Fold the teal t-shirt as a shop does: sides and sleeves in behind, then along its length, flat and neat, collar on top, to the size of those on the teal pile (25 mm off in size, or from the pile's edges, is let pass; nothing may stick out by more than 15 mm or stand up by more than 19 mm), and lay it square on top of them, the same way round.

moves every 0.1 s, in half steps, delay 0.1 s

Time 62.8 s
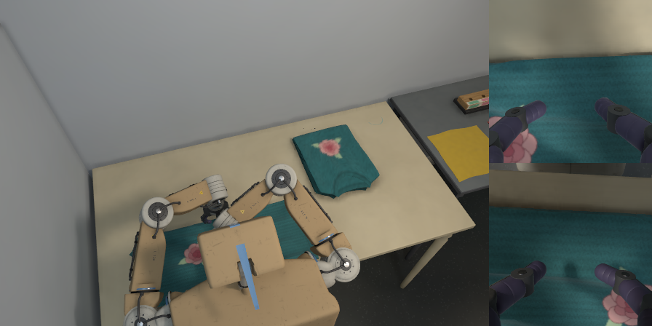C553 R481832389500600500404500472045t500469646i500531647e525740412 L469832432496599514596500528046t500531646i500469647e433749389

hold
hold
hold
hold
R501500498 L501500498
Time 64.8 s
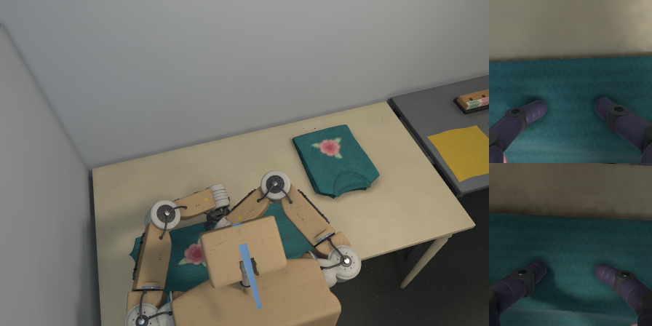C553 R482848389500600500404500472045t500469646i500531647e521754415 L469848433496599514596500528046t500531646i500469647e435757391

hold
Lt500501500
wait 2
R501504498 L501502498t500501500
Rt500501499i500499500 L501504498t500499500i500502500
Rt500507498i500491498 Lt500493499i500511498
Rt500514497i500482496 Lt500487497i500520495
R502504499t500519495i500474492 Lt500482495i500526492
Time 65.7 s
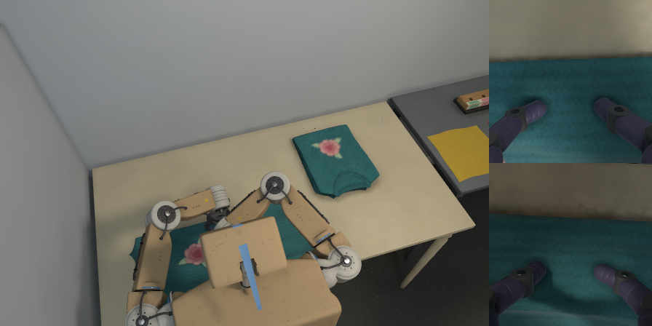C553 R482849389500600500404500472039t500471645i500527645e521755415 L469849433496599514596500528039t500528646i500473646e435758391

Ri500481494 Lt500487497i500516495
Rt500507499i500492498 L499500496t500494500i500505500
Rt500501502i500501503 Lt500499502i500499503
Rt500499502i500503503 Lt500500501i500498502
Rt500495503i500508504 Lt500504501i500494502
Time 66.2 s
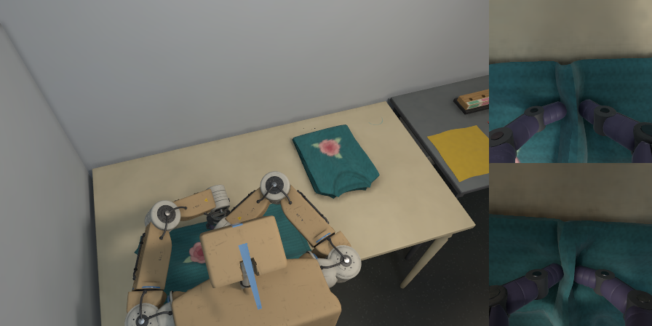C553 R482849389500600501404500472007t500486643i500510642e521755415 L469849433496599514596500528011t500516644i500488643e435758391

Rt500490503i500514504 Lt500509502i500488503
Rt500488503i500515504 Lt500510502i500487503
Rt500488503i500514503 Lt500510502i500488502
Rt500489502i500512502 Lt500509502i500490502
Rt500490502i500511502 Lt500508502i500491502
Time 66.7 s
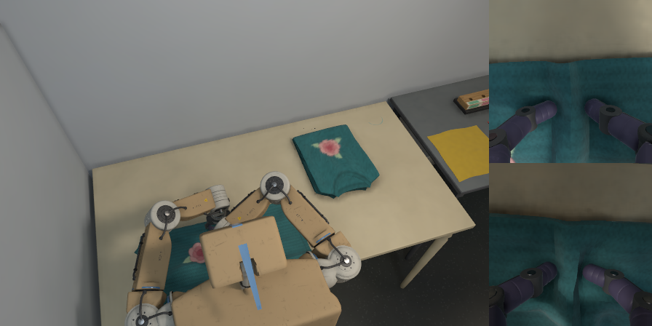C553 R482849389500600501404500472027t500478645i500521645e521755415 L469849433496599514596500528030t500523645i500477646e435758391

Ri500511502 Lt500507502i500492502
Rt500501500i500499500 Lt500499500i500503499
Rt500508499i500489498 Lt500488497i500517495
Rt500514496i500480494 Lt500479493i500530489
Rt500515495i500479492 Lt500478491i500531486
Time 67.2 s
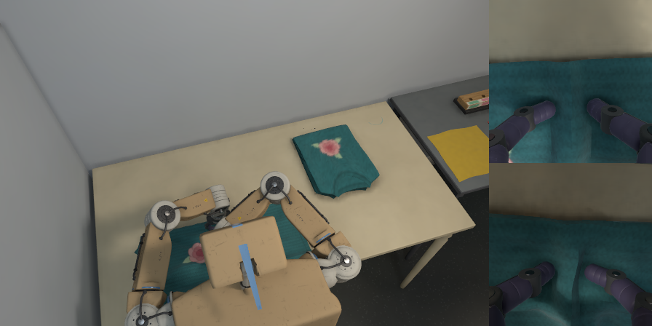C553 R482849389500600500404500472016t500482644i500515644e521755415 L469849433496599514596500528012t500516643i500488642e435758391

Rt500509498i500488497 Lt500487496i500518493
Rt500502501i500498501 Lt500494500i500508499
Rt500501501i500500502 Lt500497501i500505500
Rt500499501i500503502 Lt500499501i500501501
Rt500495502i500508503 Lt500504502i500494502
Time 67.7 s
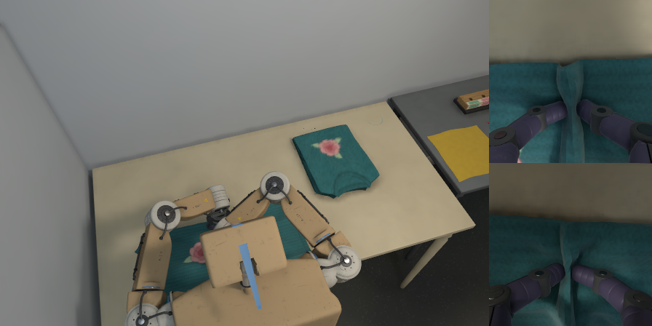C553 R482849389500600501404500472005t500487644i500509643e521755415 L469849433496599514596500528007t500513644i500490643e435758391

Rt500492502i500512503 Lt500508502i500490503
Rt500491503i500511503 Lt500508502i500489503
Rt500491503i500511503 Lt500508502i500491502
Rt500495502i500505502 Lt500504502i500497502
Rt500501500i500496500 Lt500497500i500506499
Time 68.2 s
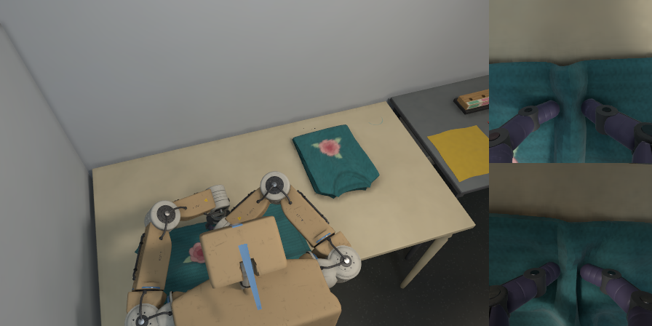C553 R482849389500600500404500472019t500482645i500518645e521755415 L469849433496599514596500528021t500519645i500481646e435758391

Rt500506498i500489497 Lt500490497i500516495
Rt500510496i500483494 Lt500485494i500523490
Rt500512496i500483493 Lt500485494i500521490
Rt500514495i500482491 Lt500488496i500517493
Rt500515494i500480490 Lt500486495i500520491
Rt500519491i500474485 Lt500479489i500530482
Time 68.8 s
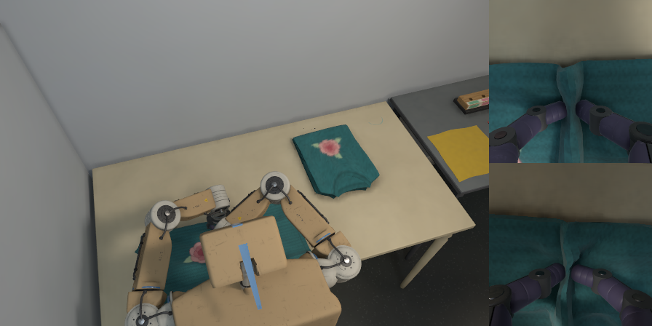C553 R482849389500600500404500472002t500489643i500508643e521755415 L469849433496599514596500528004t500512644i500491644e435758391

Rt500521489i500471482 Lt500477488i500532480
Rt500523488i500469480 Lt500476487i500533479
Ri500468479 Li500533479
Rt500523487
Li500534478
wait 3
R499492498499500502500 L499494498
R497484497499500504500 L497484497
R497476497499500504500 L495476496501500498500
R495470496498500506500 L493470496
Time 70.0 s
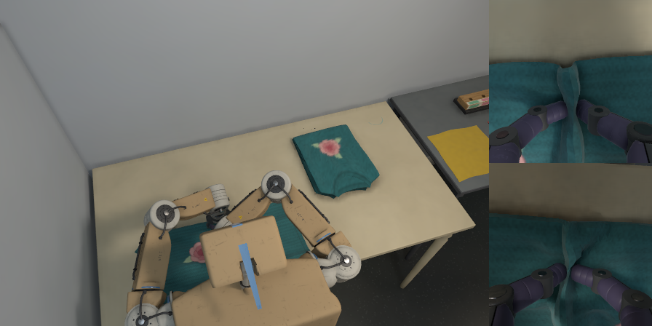C553 R481846389498600500404498472001t500489643i500507643e522753416 L469846432496599514596500528003t500511644i500491644e433756391

R493464496498500508500 L491466495501500498500
R493462496498502508500 L491462495501500496500
R491462495498500508500 L488458497501500496500
R489460495497500510500 L489458495499500496500
R489458495497500512500 L487458494499500496500
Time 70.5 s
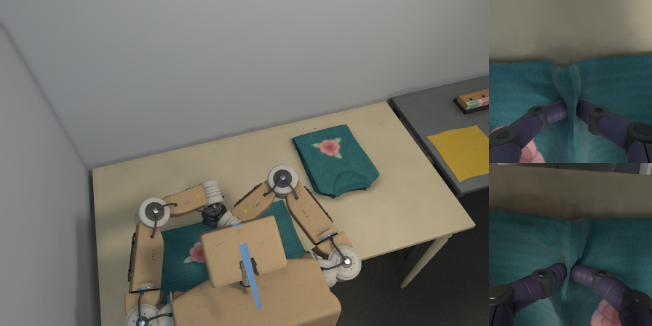C553 R479837388490599498404490472001t500489643i500507643e527748417 L466837432500599515596496528003t500511644i500491644e427749389

R490458493497500512500 L485458494501500496500
R488460492497500512500 L485458494
R488462492497500510500 L485462494501500498500
R489466495498500508500 L487468494499500496500
R488472497498500508500 L487472494
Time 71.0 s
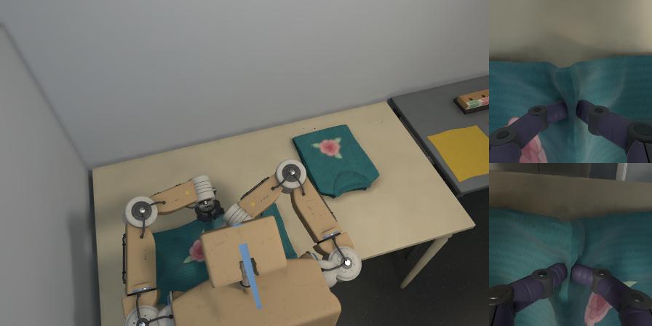C553 R475827387481598495406480472001t500490643i500508643e531744418 L462827431503599515596493528003t500511644i500491643e420743387

R488476497496500507500 L489474495501500498500
R493480496496500505500e510490501 L493480494
L497488495
L499494498
R501498498
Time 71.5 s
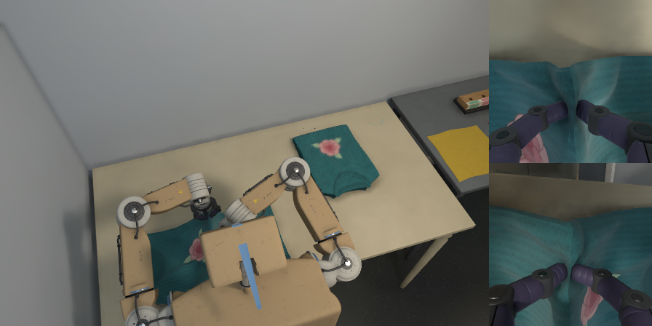C553 R473823387477597493407476473001t500490643i500508643e533742419 L460823430504599516596492528003t500511644i500491643e418741385

L501498498
hold
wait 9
R501498498502500501500
hold
hold
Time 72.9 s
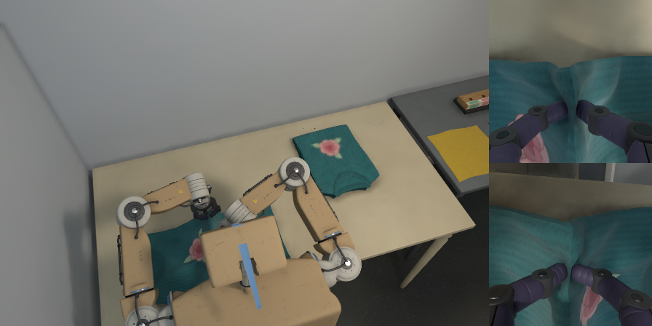C553 R473823387477597493407476473001t500490643i500508643e533742418 L460823430504599516596492528003t500511644i500491643e418741385

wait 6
R501490498499500502500 L499490498501500498500
R499484498 L497484497e493488494
R497480497499500502500 L495480496501500498500e496480491
R495478496499500504500 L495478496501500498500e495482490
R493474496499500504500 L493474496e493484490
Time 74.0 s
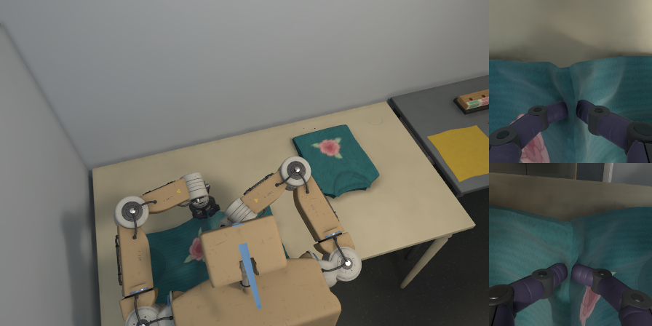C553 R472820386475597493407474473001t500490643i500508643e534740418 L459820430505599516596490528003t500511644i500491643e416737383

R493470496499500504500 L493470496501500498500
R493468496499500504500 L493468496501500496500
R493466496498500506500 L493464496501500496500
R495462496498500506500 L493462496
R495460496498500506500 L493460496501500496500
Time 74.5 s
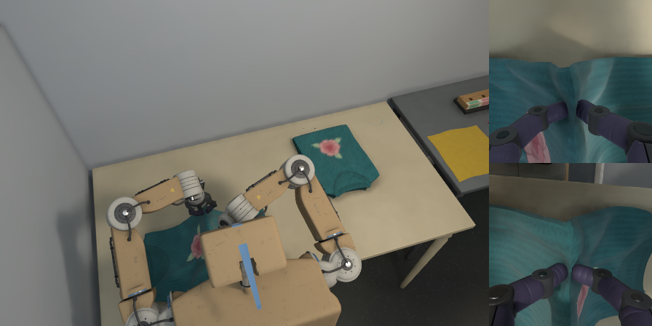C553 R470812386471595491409470473001t500490643i500508643e537736417 L457812429508598517595488528003t500511644i500492643e413733380

R494458498498500506500 L493456496
R494454498498500508500i500467478 L493454496501500496500
R497454497498500508500 L497452497501500496500e497474482
R499452498498500508500 L499452498499500496500e504468478
R501450498498500506500t500523487 L499450498500500494500t500476486
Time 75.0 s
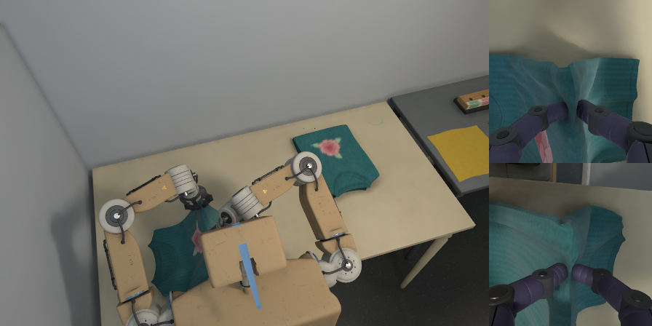C553 R468800386465593490411464474001t500490643i500508644e541732417 L455800429512598518595484528003t500511644i500492643e411726375

R502450499499500504500 L501450498502500492500
R502448501499500504500 L500448500502500492500
R502448501499500504500 L500446500502500492500
R504446499499500504500 L502446499502500492500
R504446499499500504500 L504446499502500492500
